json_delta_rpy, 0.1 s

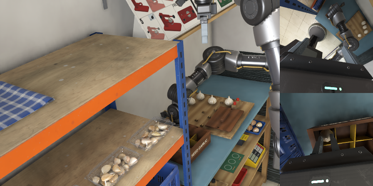R 592 -41 916, 18 -2 -98, -12 -99 0, 24. L 426 -42 1463, 0 0 -100, 34 -94 0, 110. Base. Camera 53 1015 1811, 49 -75 -45, -86 -49 -12

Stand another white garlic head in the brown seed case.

{"right": {"position": {"x": 0.0, "y": 0.0, "z": 9.0}}}
